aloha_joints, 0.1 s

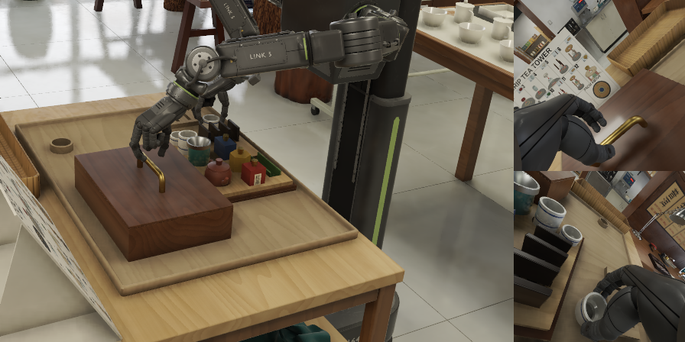R joints 120 -1 -131 130 66 -72 154, 376 -24 840, 0 1 -100, 94 -35 0, 39, tips 12 11 105, 20 63 105, 5 63 106, -8 33 55, -17 33 50. L joints 110 43 -121 77 86 -46 38, 668 283 940, 0 0 -100, -100 1 0, 27, tips 12 -20 105, 20 -59 106, 5 -59 106, -8 -34 56, -18 -33 50. Torso joints 643. Base. Camera 1219 1521 1614, -48 -75 -46, -86 50 9
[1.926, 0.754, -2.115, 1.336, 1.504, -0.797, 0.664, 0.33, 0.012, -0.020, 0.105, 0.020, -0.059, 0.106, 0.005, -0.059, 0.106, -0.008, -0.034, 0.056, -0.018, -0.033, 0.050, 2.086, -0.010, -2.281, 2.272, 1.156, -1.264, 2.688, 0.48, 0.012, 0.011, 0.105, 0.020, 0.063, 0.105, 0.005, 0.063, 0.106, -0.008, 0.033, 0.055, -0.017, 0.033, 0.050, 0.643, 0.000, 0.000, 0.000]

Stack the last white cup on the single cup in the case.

[1.926, 0.754, -2.115, 1.336, 1.504, -0.797, 0.664, 0.33, 0.013, -0.020, 0.105, 0.020, -0.059, 0.106, 0.005, -0.059, 0.106, -0.008, -0.034, 0.055, -0.018, -0.034, 0.049, 2.085, -0.010, -2.281, 2.272, 1.156, -1.263, 2.689, 0.27, 0.013, 0.023, 0.103, 0.020, 0.059, 0.104, 0.005, 0.057, 0.104, -0.008, 0.033, 0.052, -0.017, 0.033, 0.048, 0.643, 0.000, 0.000, 0.000]
